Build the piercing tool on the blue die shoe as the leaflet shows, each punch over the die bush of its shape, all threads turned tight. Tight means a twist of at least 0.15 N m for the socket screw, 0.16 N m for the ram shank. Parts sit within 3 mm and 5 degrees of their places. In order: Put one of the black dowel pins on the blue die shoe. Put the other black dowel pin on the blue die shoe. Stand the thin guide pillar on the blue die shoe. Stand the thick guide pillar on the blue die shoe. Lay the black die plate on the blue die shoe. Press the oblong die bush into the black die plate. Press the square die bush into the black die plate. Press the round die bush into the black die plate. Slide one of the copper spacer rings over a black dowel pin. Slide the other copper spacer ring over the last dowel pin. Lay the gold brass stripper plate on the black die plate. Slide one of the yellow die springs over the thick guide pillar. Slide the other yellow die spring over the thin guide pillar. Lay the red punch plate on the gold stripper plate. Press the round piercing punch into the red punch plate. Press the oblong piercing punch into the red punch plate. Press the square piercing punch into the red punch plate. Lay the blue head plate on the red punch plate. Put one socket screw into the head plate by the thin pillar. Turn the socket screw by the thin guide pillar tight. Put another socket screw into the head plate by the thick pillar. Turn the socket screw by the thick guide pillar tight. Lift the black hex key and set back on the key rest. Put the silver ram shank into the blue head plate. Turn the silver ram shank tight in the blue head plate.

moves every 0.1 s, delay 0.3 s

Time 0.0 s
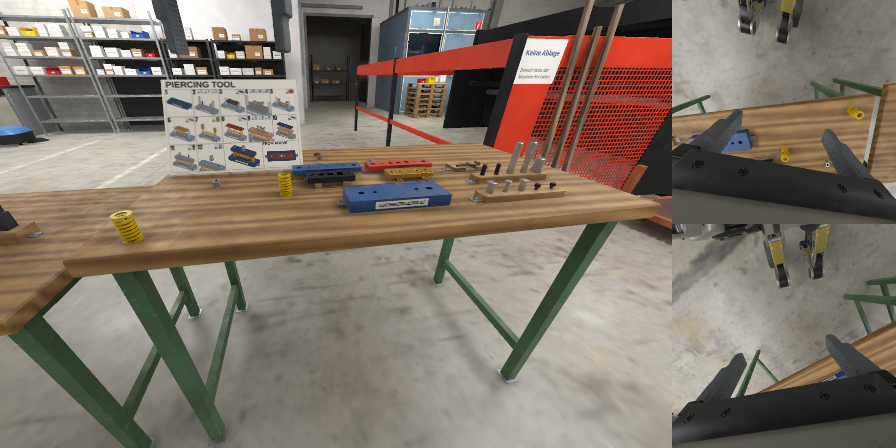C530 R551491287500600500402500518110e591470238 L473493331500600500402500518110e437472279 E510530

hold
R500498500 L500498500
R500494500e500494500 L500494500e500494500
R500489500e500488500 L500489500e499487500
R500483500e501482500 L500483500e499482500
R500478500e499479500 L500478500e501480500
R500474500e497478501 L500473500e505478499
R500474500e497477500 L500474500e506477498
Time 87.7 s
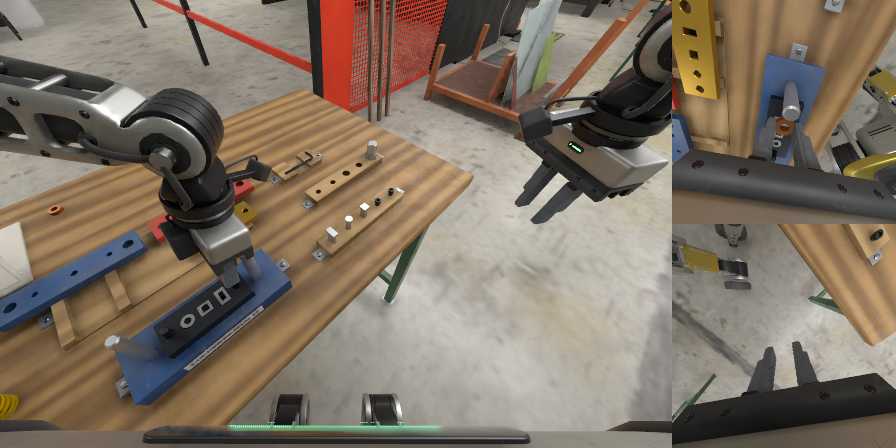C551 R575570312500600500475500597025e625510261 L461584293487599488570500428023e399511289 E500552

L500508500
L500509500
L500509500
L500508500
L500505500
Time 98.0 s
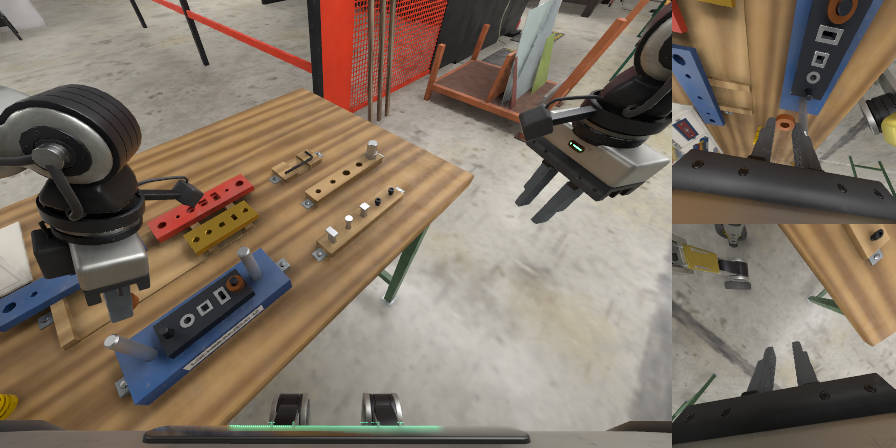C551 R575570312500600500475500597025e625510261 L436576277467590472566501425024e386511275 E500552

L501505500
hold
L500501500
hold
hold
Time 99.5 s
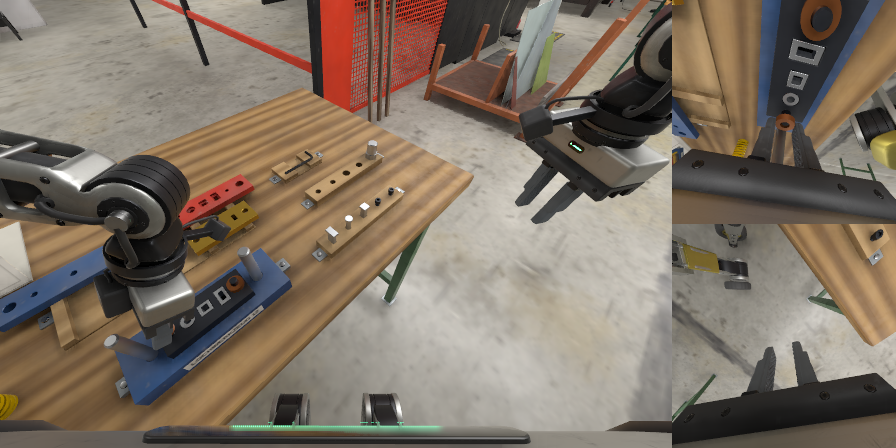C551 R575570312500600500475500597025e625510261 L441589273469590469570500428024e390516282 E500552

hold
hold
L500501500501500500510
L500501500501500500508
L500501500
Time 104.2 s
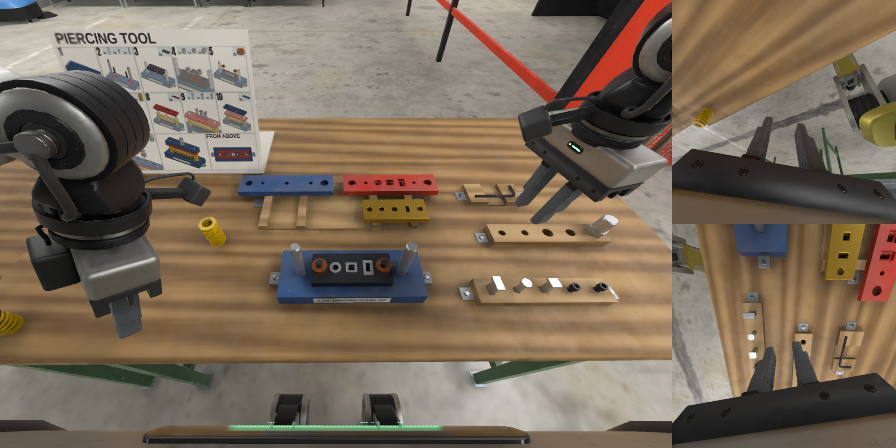C551 R575570312500600500475500597025e625510261 L441571273469590469570500429032e389507277 E500552

R462516524500506500500 L484494551512503488500
R461518525500507500509e467492540 L483498552512503487500
R461520525500507500500 L484502548511503488500
R462521524501507500508 L486505542510503490500
R463522524501506501500 L491508531508502493500
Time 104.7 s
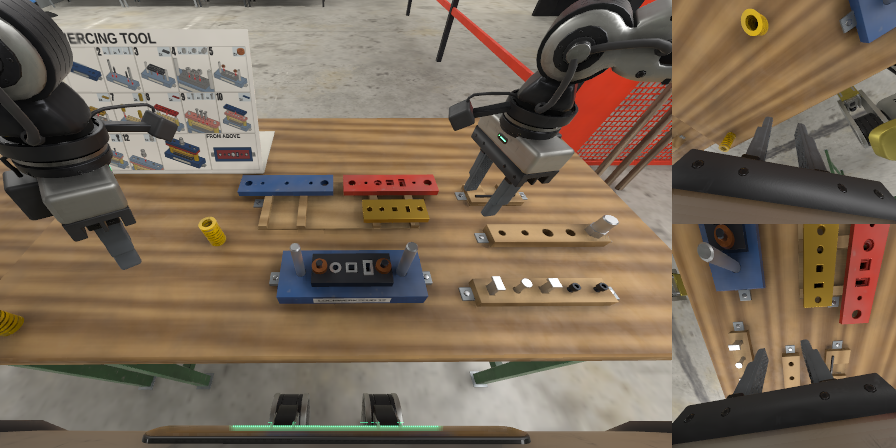C551 R558574323500600500484500599056e615505277 L434566294485598486567500426032e381511266 E500552

R465523523501506501506 L495510519505501495500e498503496
R470522519500505500500 L498507509
R476520515500504500500
R485516510
R493513505
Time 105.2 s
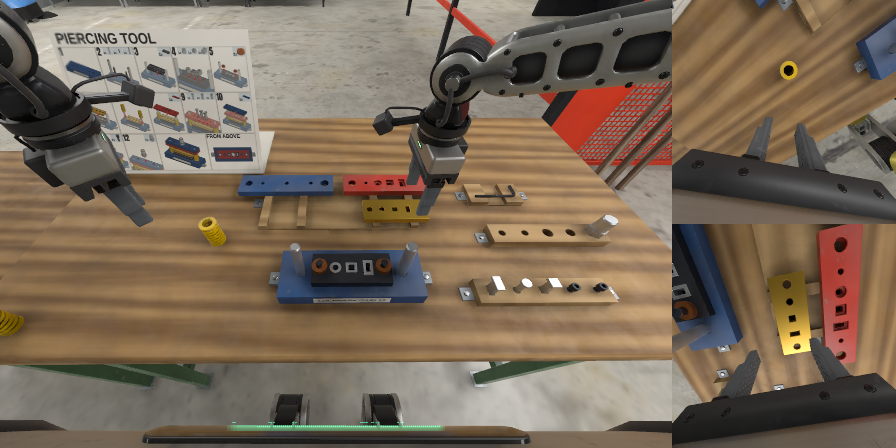C551 R538586335500600500496500600070e596507295 L429570311500600499565500424032e378516261 E500552

R498509502
R500505501501501500500
hold
hold
hold
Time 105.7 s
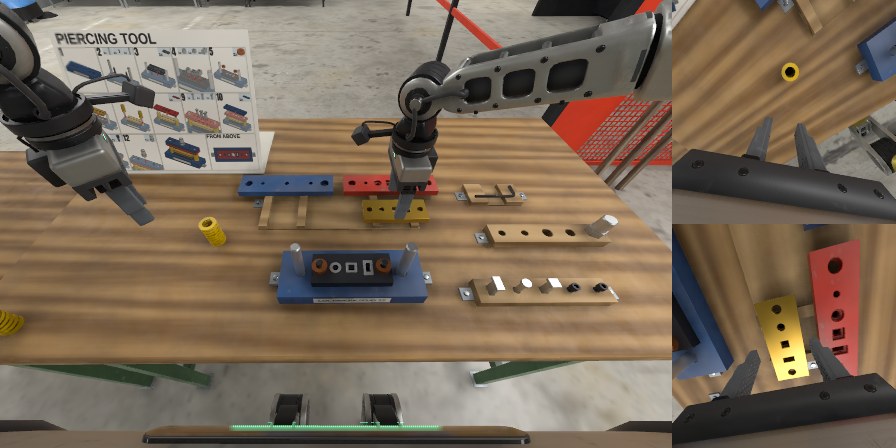C551 R533593339500600500499500600070e588512301 L429570312500600500565500424032e378516261 E500552

R501510500
R502519500
R501520500
R500514501
R500508500
hold
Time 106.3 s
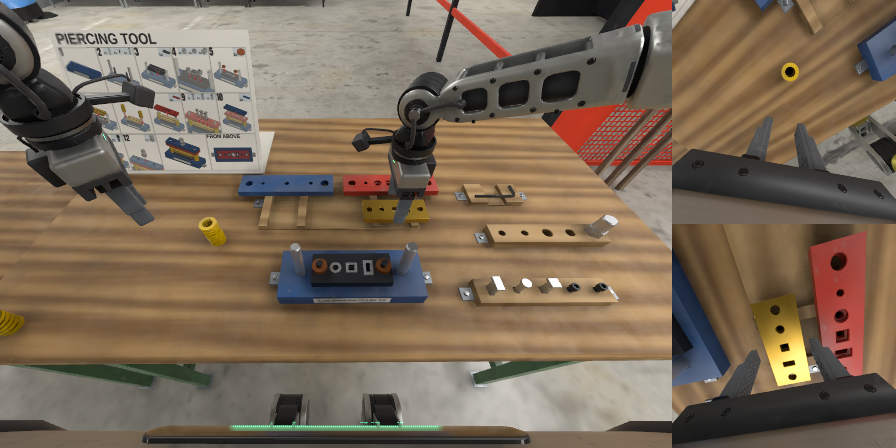C551 R533598339500600500499500600070e588514302 L429570311500600500565500424032e378516261 E500552

hold
R500500500500500500460
R500500500500500500460
R500500500500500500460
R500500500500500500490
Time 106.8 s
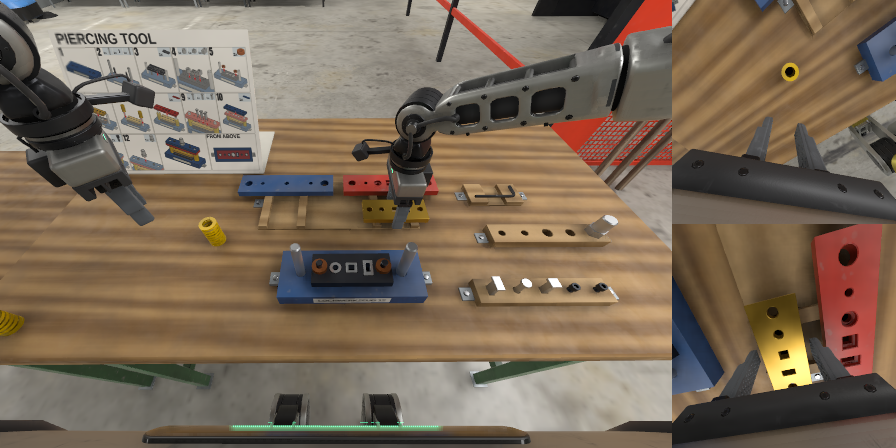C551 R533601339500600500499500600070e587516302 L429570311500600500565500424032e378516261 E500552

R500499500500500500490
R497492499500500500490
R493483496e497488499
R481475491e492483500
R471472483e486483502
R465474476e484483502
R466476471e484483501
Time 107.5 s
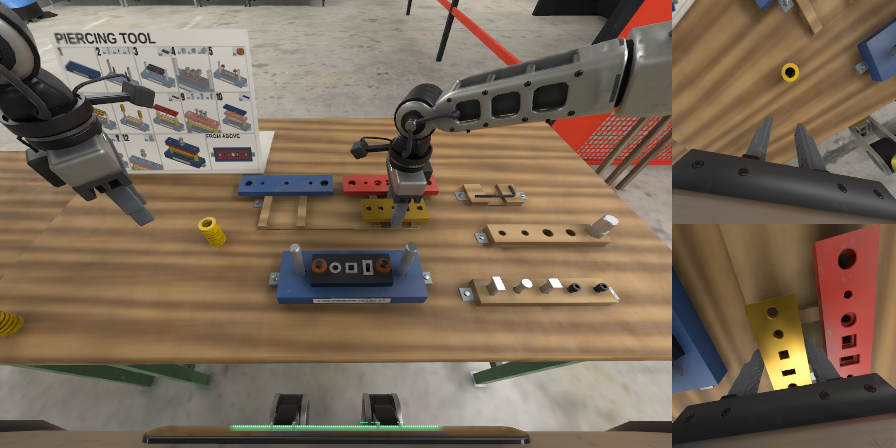C552 R532599338500600500499500600056e587514302 L429570311500600500565500424032e378516261 E500552

R470479466e486484500
R474480462500499501500e489483498
R480483458e491483497
R485486457e492485496
R491490461e494487496
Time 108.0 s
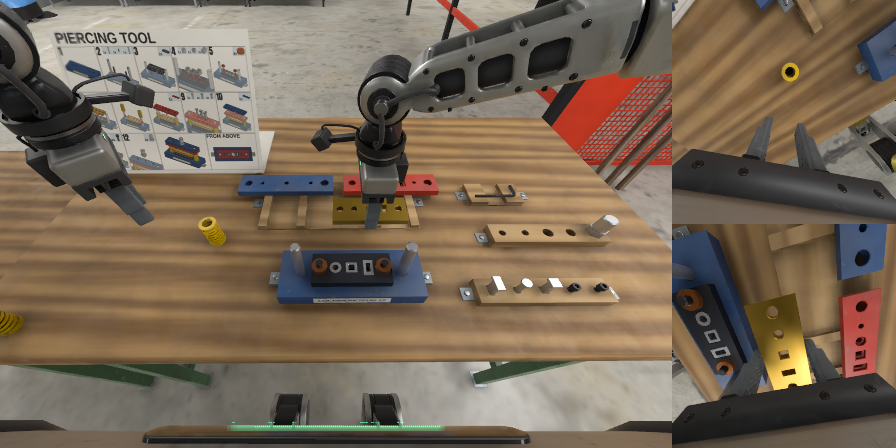C552 R516587325500600500500500600056e579505303 L429570311500600500565500424032e378516261 E500552

R496494467
R499500478 L500500500
R500505488
R500505495
R500502498
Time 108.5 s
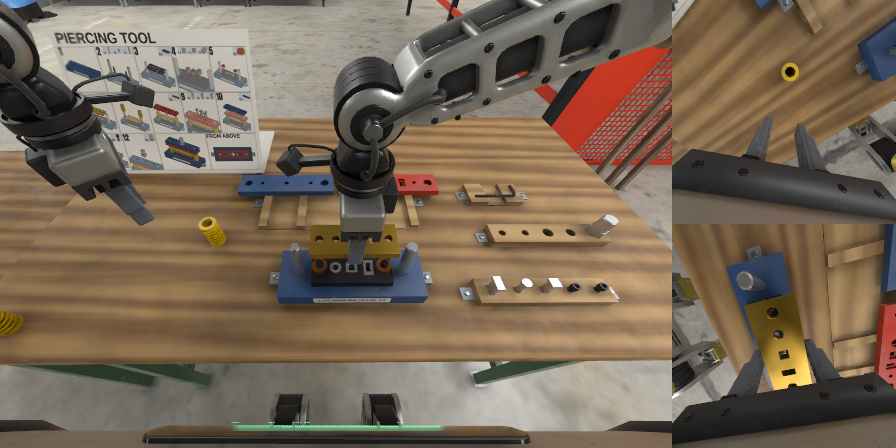C552 R509581304500600501499499600056e575498301 L429570311500600500565500424032e378516261 E500552

hold
hold
hold
hold
hold
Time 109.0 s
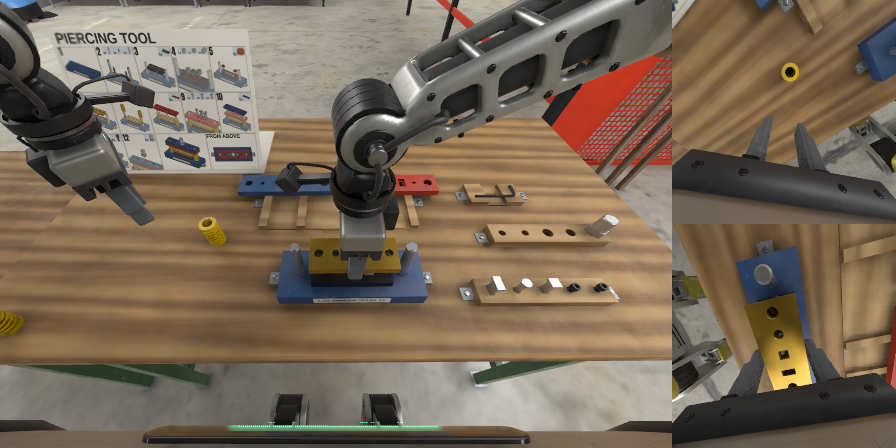C552 R509583301500600500499500600056e574498301 L429570311500600500565500424032e378516261 E500552

R499506501
R499513502500500499500
R499513501
R500509500
R500507500
R500507500
R500504500
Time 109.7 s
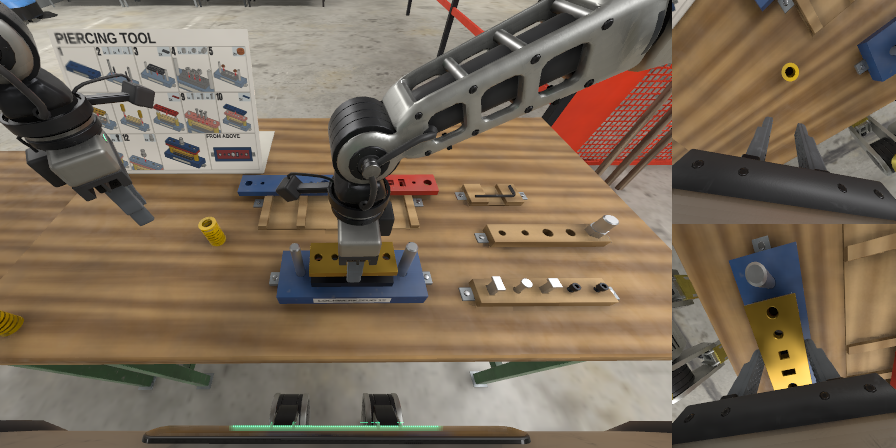C552 R508588301501600500499500600056e573501303 L429570311500600500565500424032e378516261 E500552

hold
hold
R500501500499501500510 L506503505500502500503
R500499500500501500506 L512507511500505500509
R501490500500500500500 L518516517500507500500
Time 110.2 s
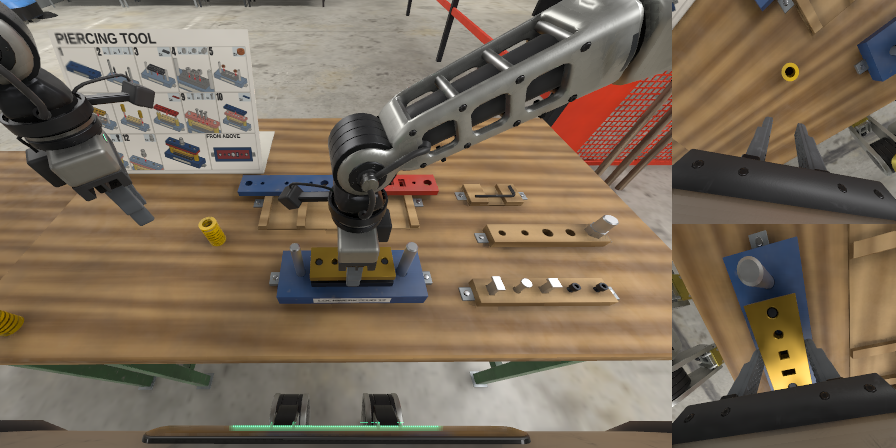C551 R508591301501600500499500600056e572503304 L429570311500600500565500424032e378516261 E500552

R505479500 L521523521500508499504
R522477502 L520525519500508500500
R541479505e544488480 L516523515501507500500
R552483506e553492474 L511519510501504500500
R554486505e554498470 L506514506501502500500
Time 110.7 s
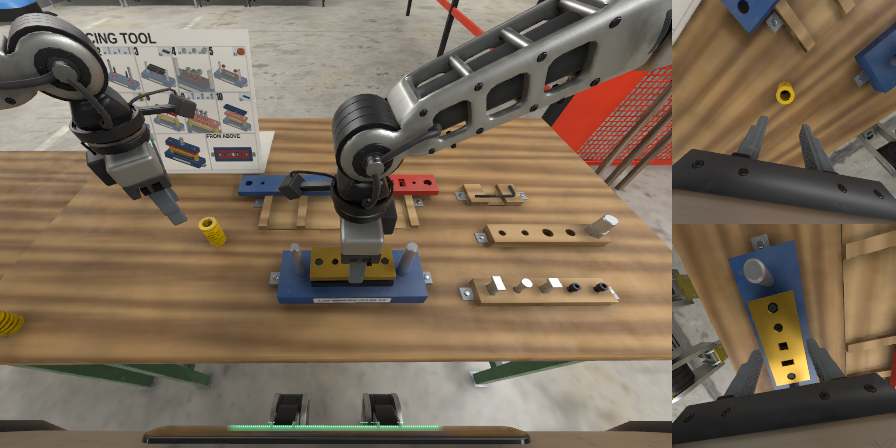C551 R510586302500600500499500600062e574501302 L437578319500600499556499417045e382515270 E500552

R555488506e553503466 L502508502
R555488506e550506462 L500504501
R556489506e546510460
R556490506e542514458
R556491507
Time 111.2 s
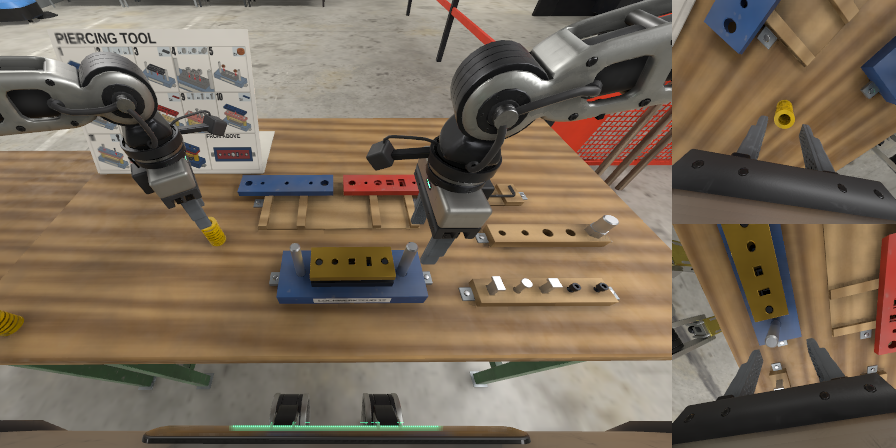C551 R538577305500600500499500600062e601498288 L441586323500600500551500414045e387517277 E500552

R556491507e533527459
R557491507e527528461
R558493507e520524464
R557493507e515520467
R556494507e510517473
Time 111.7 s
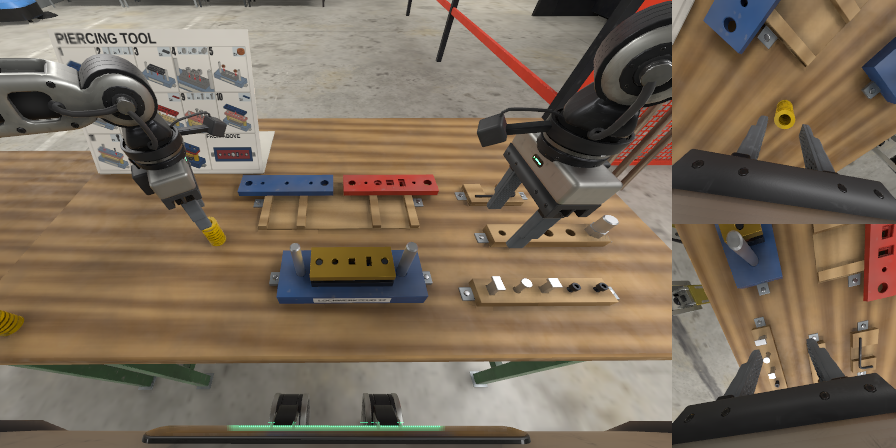C551 R567572308500600500499500600062e622508266 L441586323500600500551500414045e386517277 E500552

R552496507
R546498506
R535501504 L500500500
R524504503
R512504502
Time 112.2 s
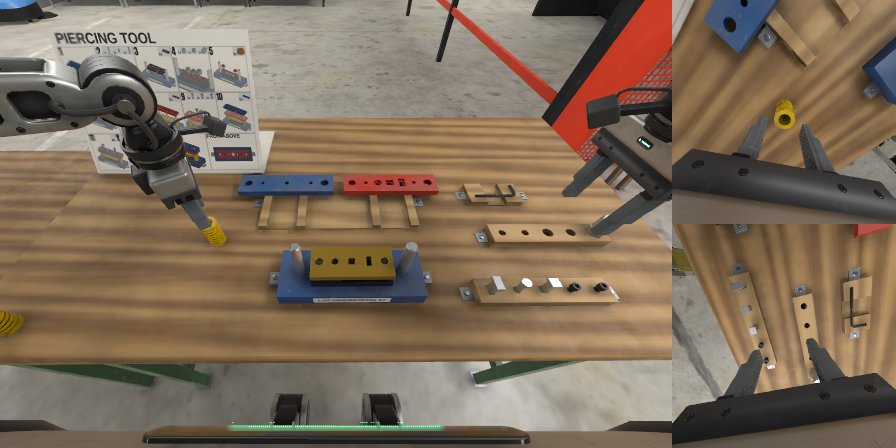C551 R596569312500600500499500600062e630518249 L441586323500600500551500414045e386517277 E500552

hold
hold
hold
L501507499499501499500
L501514499e502502503
L501518500
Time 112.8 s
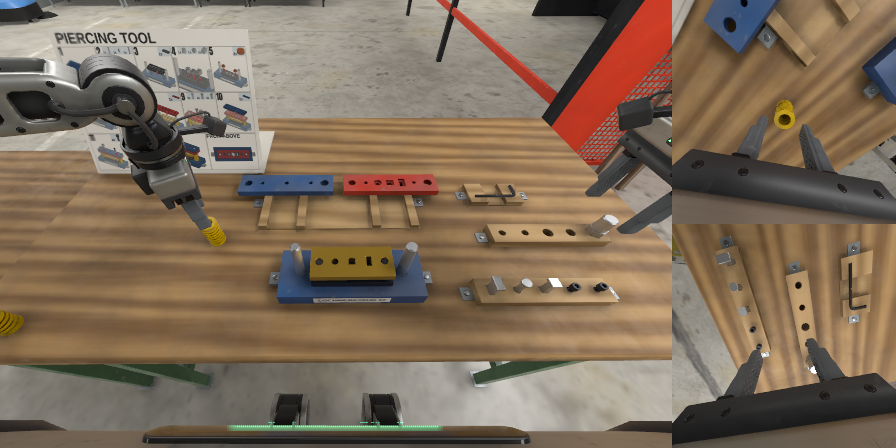C551 R604570313500600500499500600062e631521246 L441586323500600500551501414045e386517277 E500552

L500517501
L500515500
L500511500
L500505500
hold
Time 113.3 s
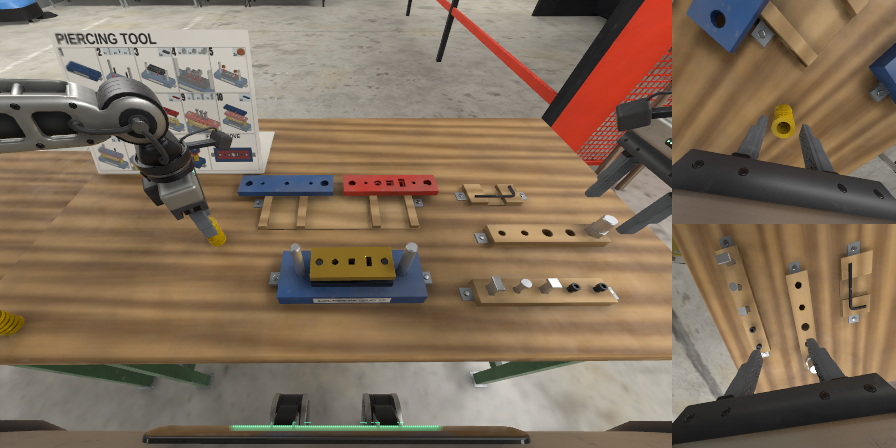C551 R604570313501600500499500600062e631521246 L441593323500600499551499414045e387519279 E500552

hold
L500500500500500500460
L500500500500500500460
L500500500500500500470
hold
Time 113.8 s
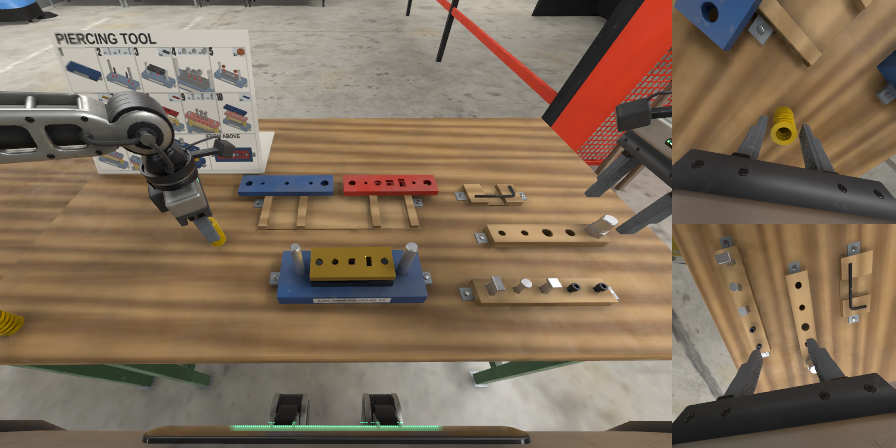C551 R604570313501600500499500600062e631521246 L441596323501600500551499414045e387520279 E500552

L501499500
L505491499
L513482497500502500500
L527477494500505500500
L540476491500507500500
L548476489500508500500e525483523
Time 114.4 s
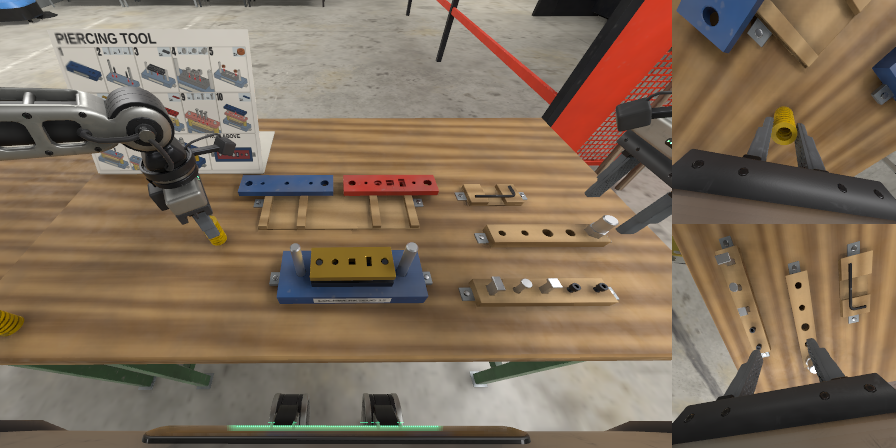C552 R604570313501600500499500600062e631521246 L442593322501600500550499414030e388520279 E500552

L550477488500508500500
L550478487500508500500
L551480487500508500500
L551481488500509500500
L551481488500509499500
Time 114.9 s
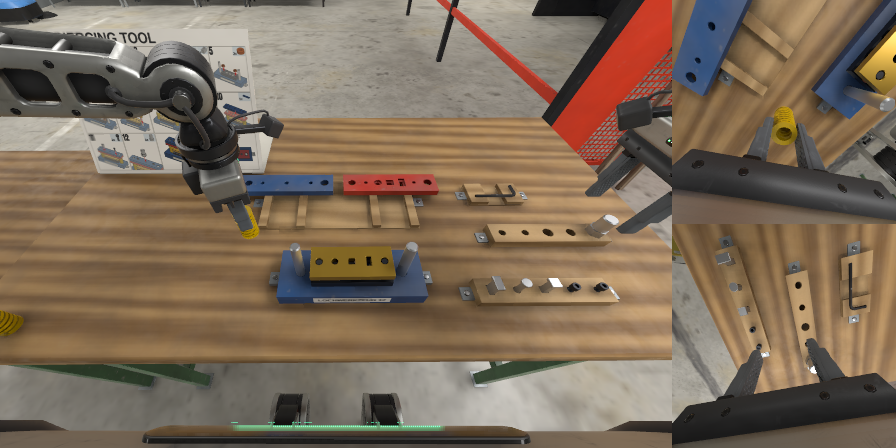C551 R604570313501600500499500600062e631521246 L465581317500600500538500408030e398512289 E500552

L552481488500509499500e544487517
L552481488500508499500e548486514
L552482488500509500500e548488511
L552483487500509500500e549491508
L552484487500509499500e549492504
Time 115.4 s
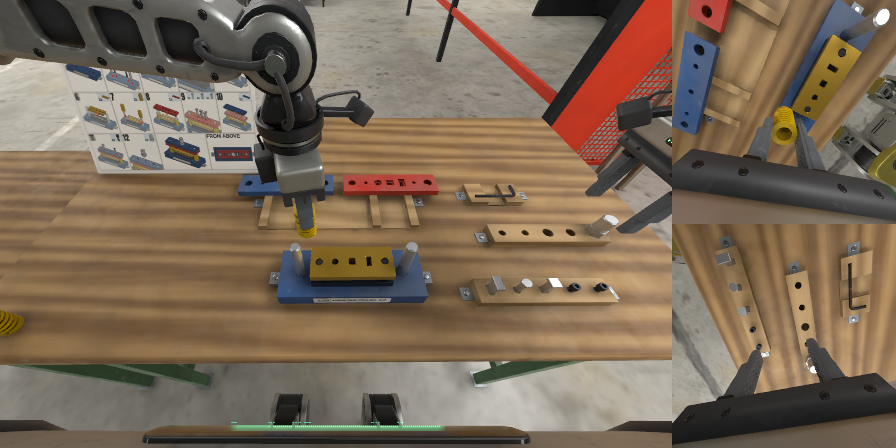C551 R604570313501600500499500600062e631521246 L493571311500600500523500403030e419506300 E500552

L551485488500508499500
L546488489500508499500
L539492491500507500500
L527499494500504500500
L516504496501502499500
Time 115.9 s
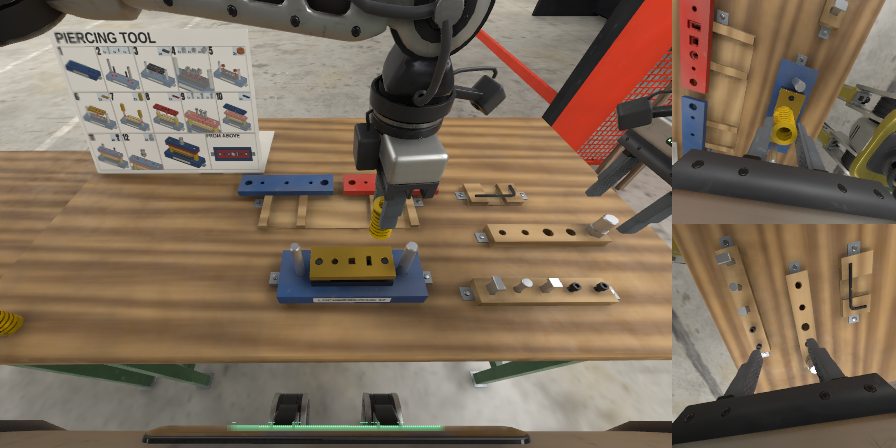C551 R604570313501600500499500600062e631521246 L520562304500600499507499400030e446501304 E500552

L506505499501501499500
L502503500
hold
L500501500
hold
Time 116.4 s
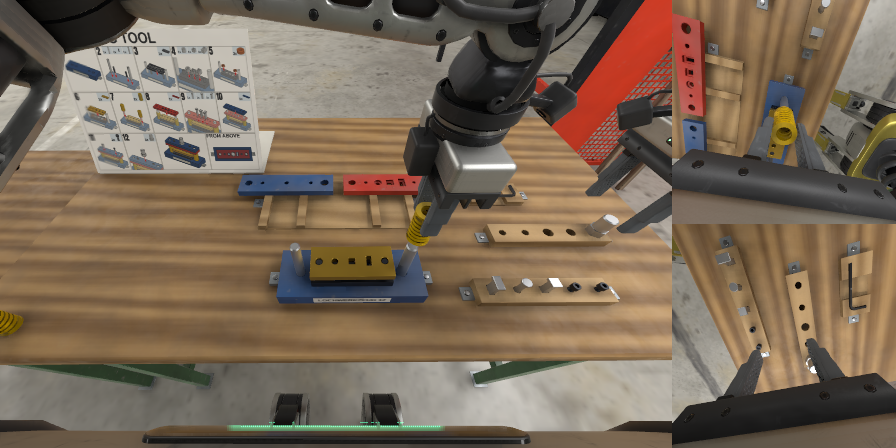C551 R604570313501600500499500600062e631521246 L531562302500600500501500400030e459501303 E500552

hold
hold
L499506499
L498512499499500500500
L498512499
L499509500
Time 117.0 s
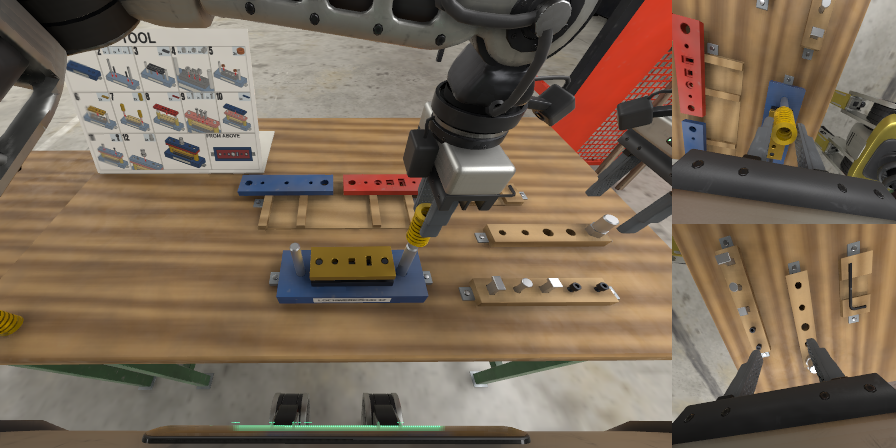C551 R604570313501600500499500600062e631521246 L531563302501600500501500400030e459502303 E500552

L500510500
L500514500
L500519499
L500522500
L500523500
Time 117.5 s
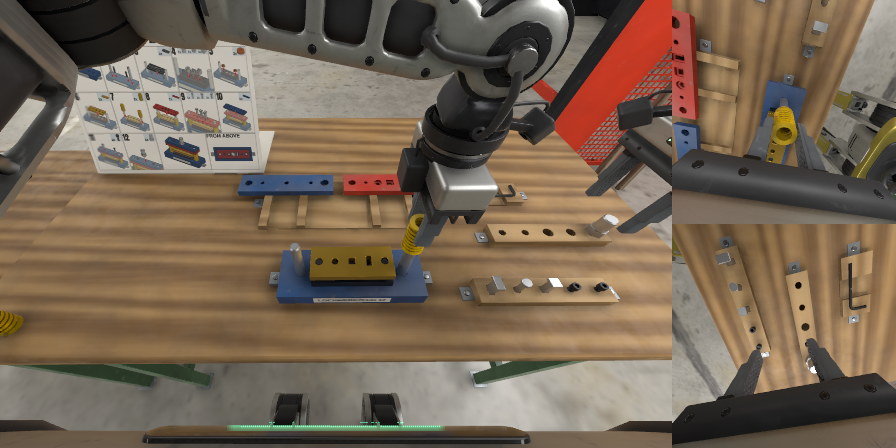C551 R604570313501600500499500600062e631521246 L530569302501600499501499400030e458504304 E500552

L500523500
L500523500
L500521500
L500515500
L500510500
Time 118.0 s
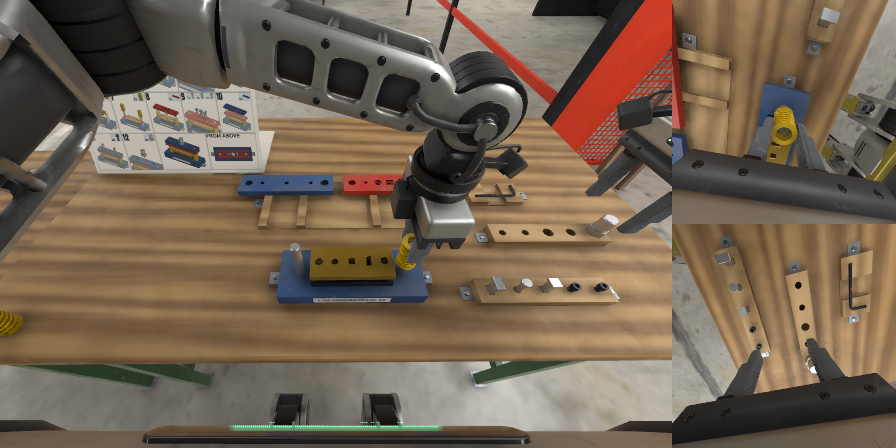C551 R604570313501600500499500600062e631521246 L530580301500600499501499400030e460510306 E500552

L500505500
hold
hold
L500500500500500501510
L500500500500500501508
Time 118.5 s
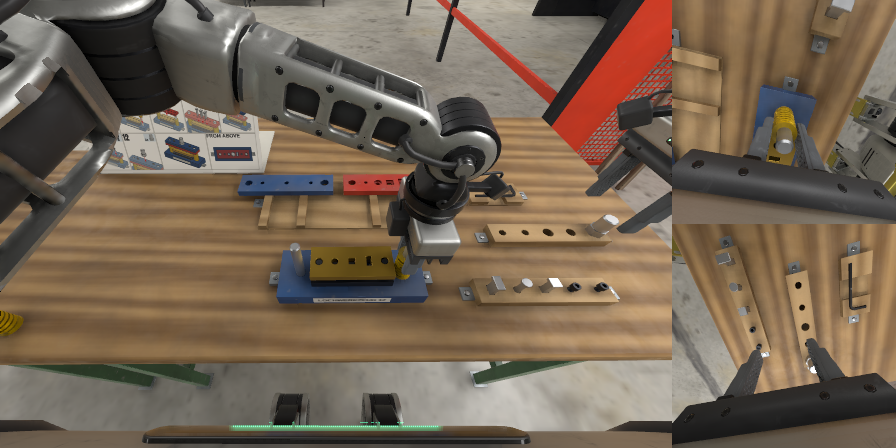C551 R604570313501600500499500600062e631521246 L530588301501600499501499400030e460514306 E500552

hold
hold
L500498500
L500489500
L497479499
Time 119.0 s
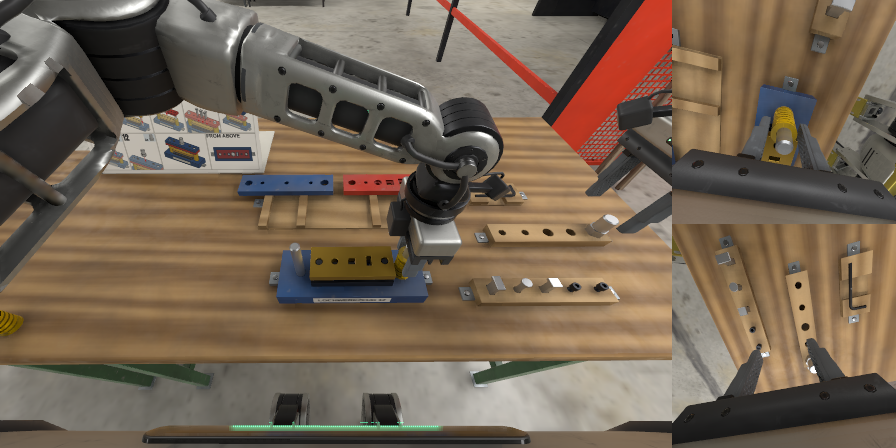C551 R604570313501600500499500600062e631521246 L530588301500600499501499400038e461514306 E500552

L483474498
L466475496
L453482494
L447489493e448488497
L445494493e446490493
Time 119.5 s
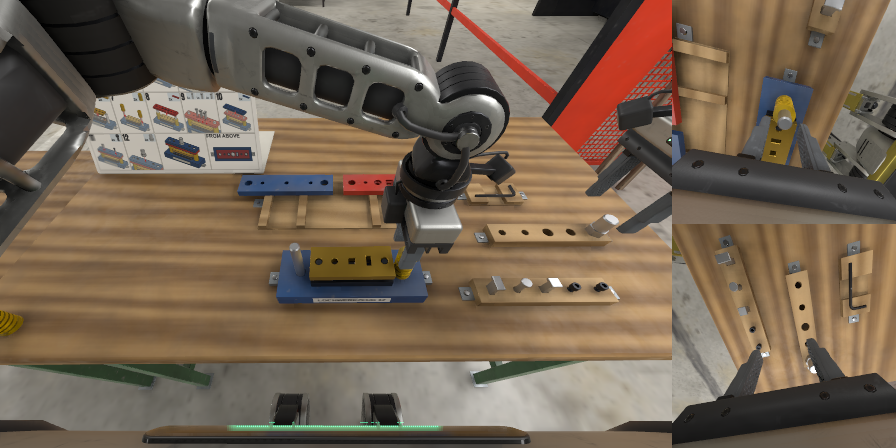C551 R604570313500600500499500600062e631521246 L525579301500600499501499400038e457510306 E500552

L445496492500500500503e445493489
L444498492
L444499493
L444500493
L444500492
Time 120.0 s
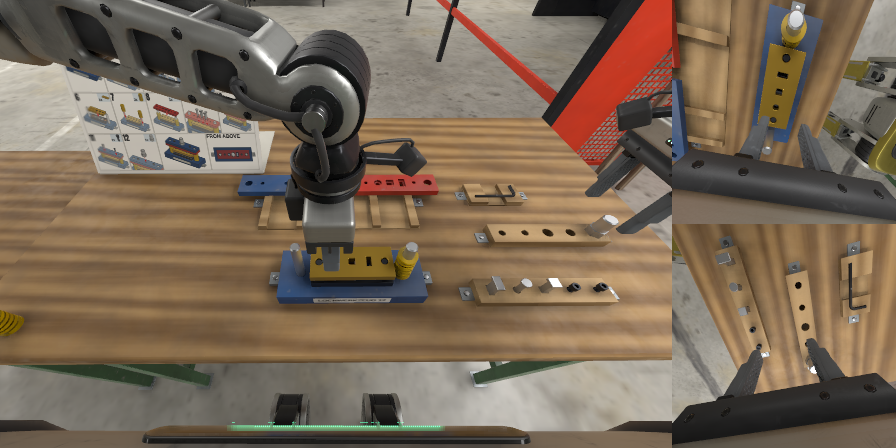C551 R604570313500600500499500600062e631521246 L497574297501600500501500400041e430504303 E500552

L444501492e445507463
L444502493e447510456
L444502493e450515450
L444502493e454520444
L443502493e461524439
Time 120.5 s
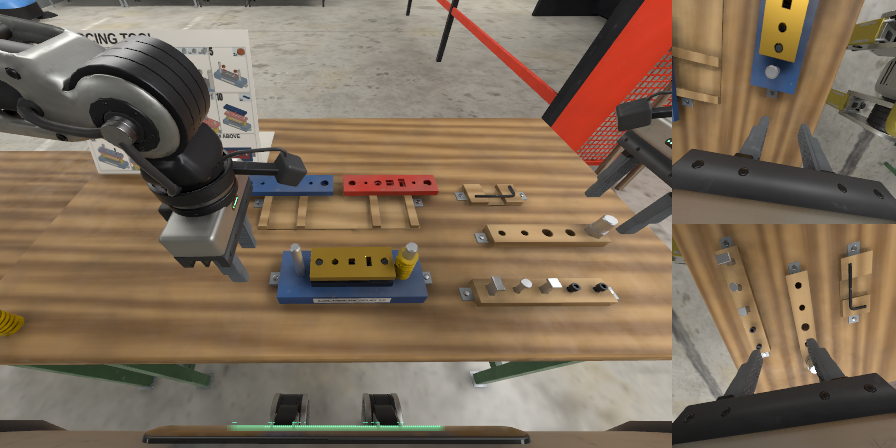C551 R604570313500600500499500600062e631521246 L468574293501600500501500400041e399507288 E500552

L443503493500500501503e468526435
L444503492
L444504493
L444504493
L443504493
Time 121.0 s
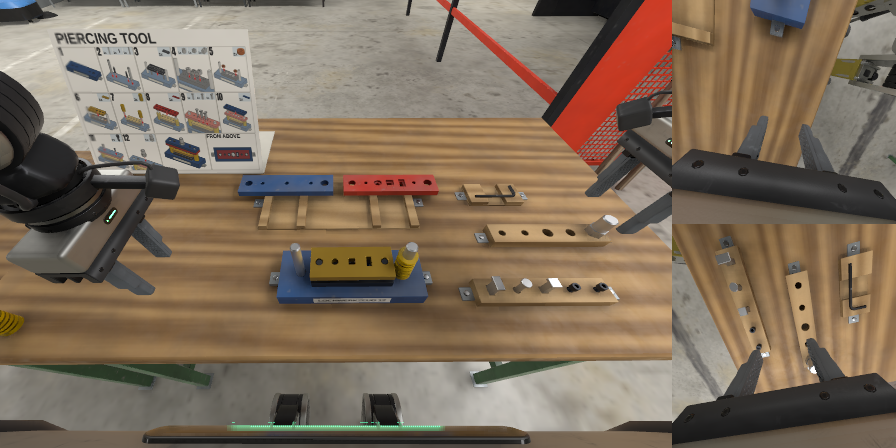C551 R604570313500600500499500600062e631521246 L438575289501600500501500400044e376518257 E500552

L443505493
L443506492e507520457
L443506492e509518467
L443506493e509515474
L444507493e507505478
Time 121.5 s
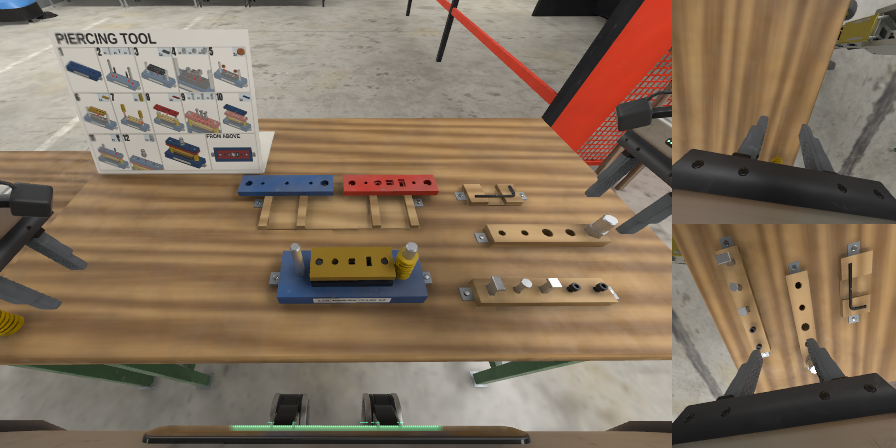C551 R604570313500600500499500600062e631521246 L409577285501600500501500400044e373533225 E500552

L445508493e505497483
L450508493e503496490
L458508494499500501503e502500493
L471509496
L483509498500500501500
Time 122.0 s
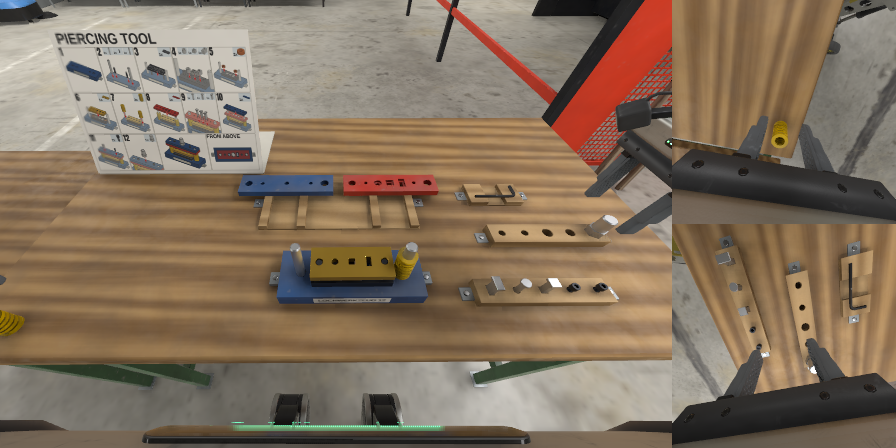C551 R604570313501600500499500600062e631521246 L380581281501600500501500400044e377538210 E500552

L492507500
L497504500
L500502500
hold
hold
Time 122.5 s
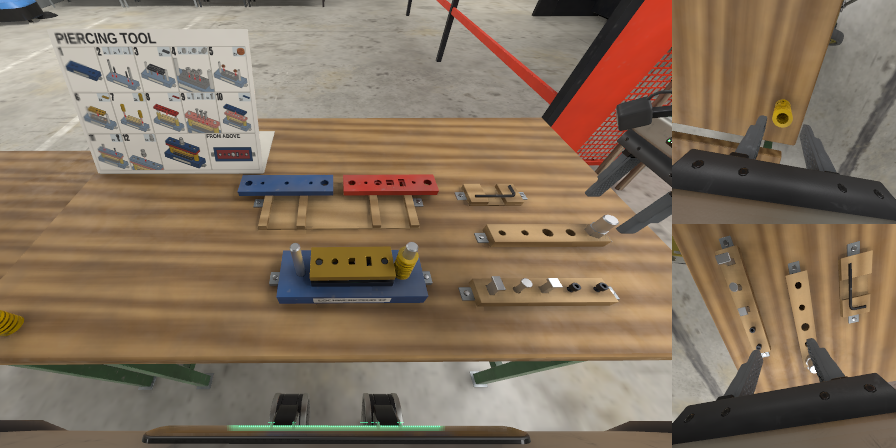C551 R604570313501600500499500600062e631521246 L369585280500600500501500400047e377538208 E500552

hold
L500507501
L501515501
L501519501
L500520501
L499516501
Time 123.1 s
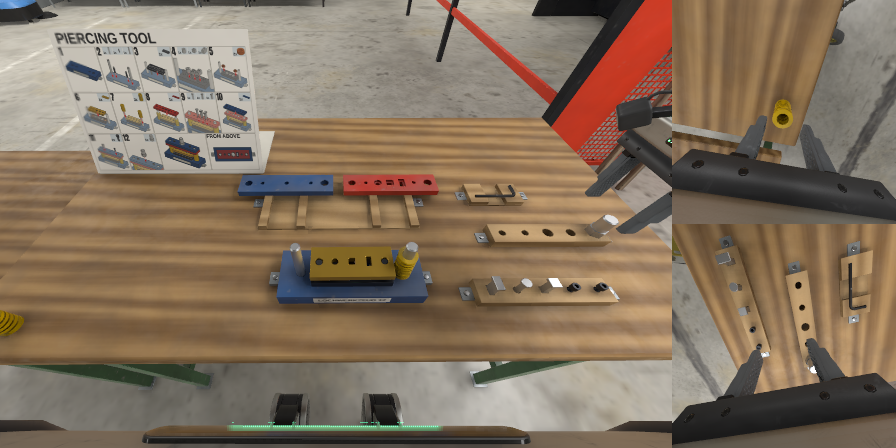C551 R604570313501600500499500600062e631521246 L369586280500600499501499400047e377538208 E500552

L500511500
L500506500
L500502500501500500500
Le501504499
L500500500500500500460
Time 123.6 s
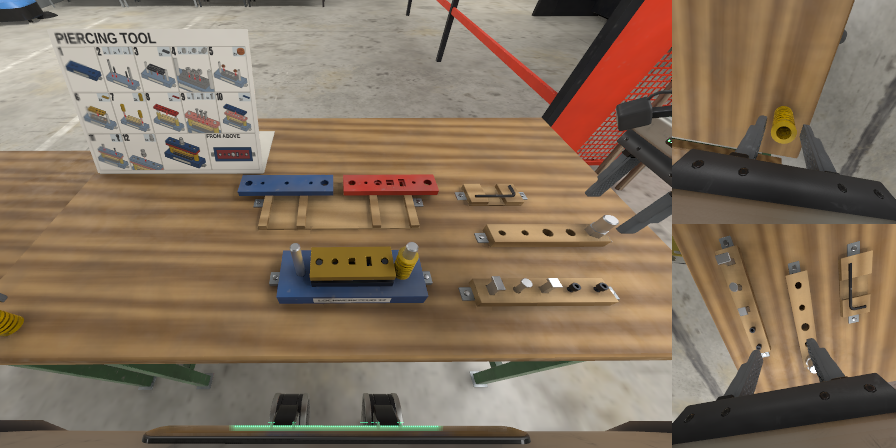C551 R604570313501600500499500600062e631521246 L369595280500600499501499400047e377537209 E500552

L500500500500500500460
L500500500500500500469
hold
L501498500
L506491501
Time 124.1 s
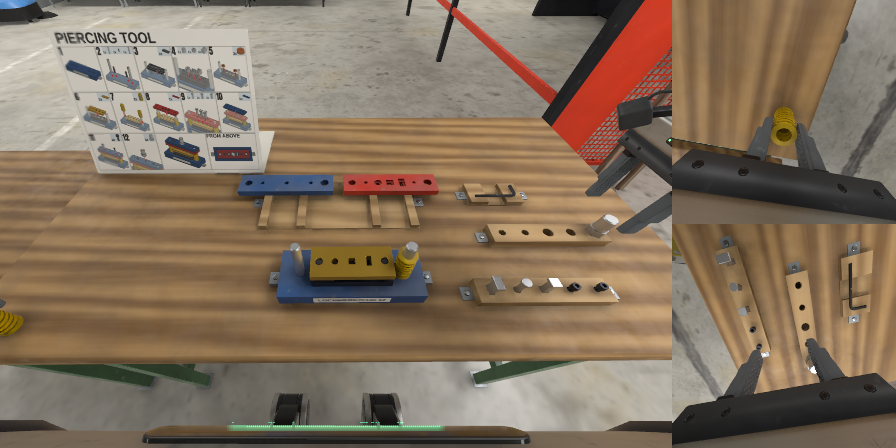C551 R604570313501600500499500600062e631521246 L369595280500600500501500400031e377538208 E500552

L513483502
L528479505
L543479508e497500509
L551480509e495499515
L553481510e493495521
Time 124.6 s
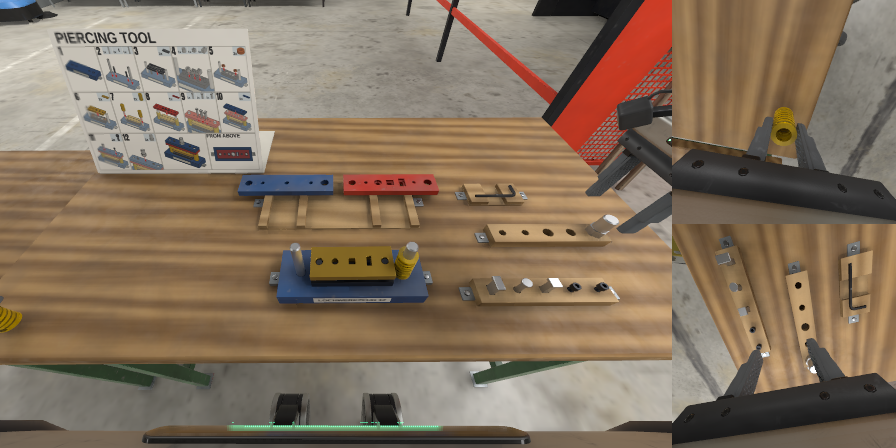C551 R604570313501600500499500600062e631521246 L373591281500600500501500400031e377537208 E500552

L553483509e492493526
L554483510
L554483510
L554484510
L555485510
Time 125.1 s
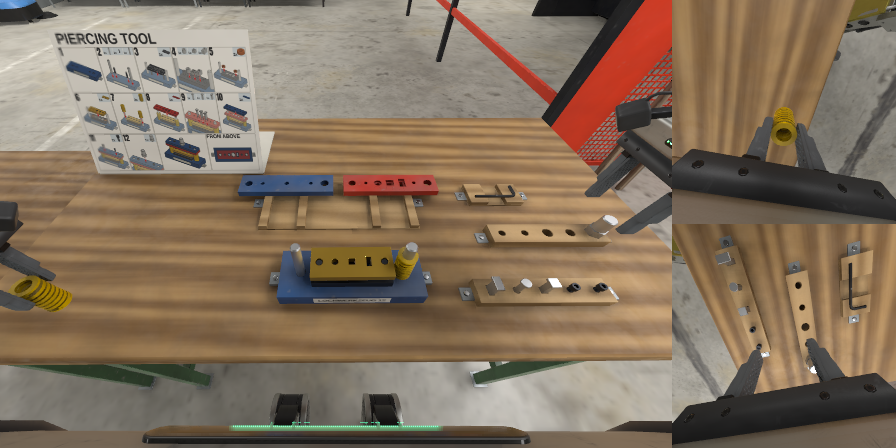C551 R604570313501600500499500600062e631521246 L397582285499600500501500400031e374536217 E500552

L555485510
L555484510
L555485510e517469561
L555486510e524467560
L555486511e531469558
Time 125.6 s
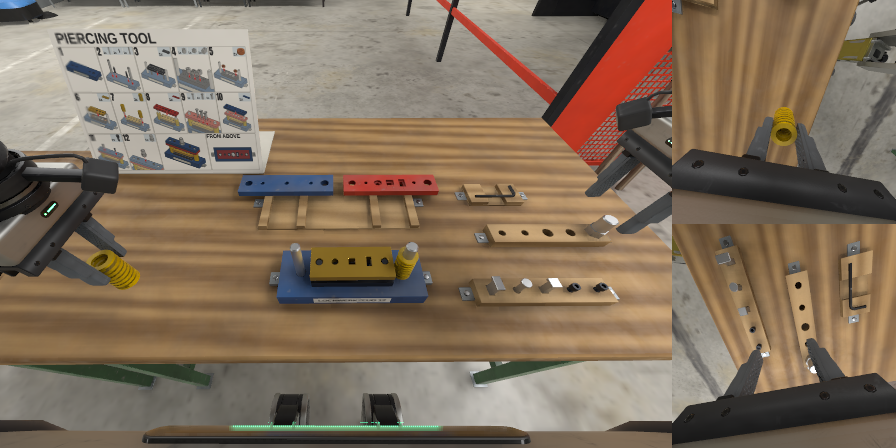C551 R604570313501600500499500600062e631521246 L429573291499600500501500400031e372525243 E500552

L556486511e538472555
L557487511e543475550
L557487511e547476544
L555488510
L550491509
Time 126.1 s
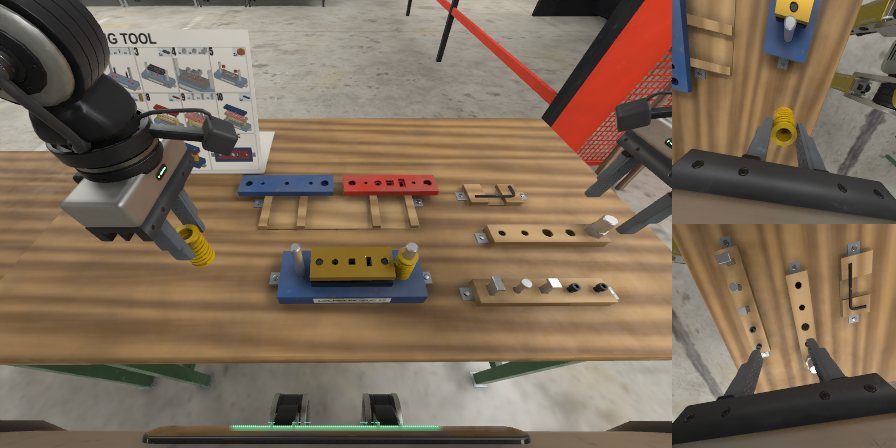C551 R604570313501600500499500600062e631521246 L458565296499600500501500400031e387508275 E500552

L542495508
L530499507
L518503504
L508504502
L502503501
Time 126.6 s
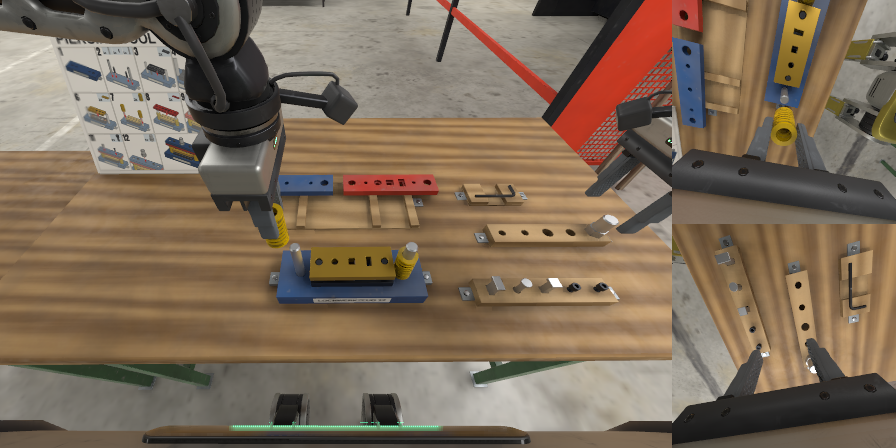C551 R604570313501600500499500600062e631521246 L483561300499600500501500400031e410499293 E500552

hold
L500501500
hold
hold
hold
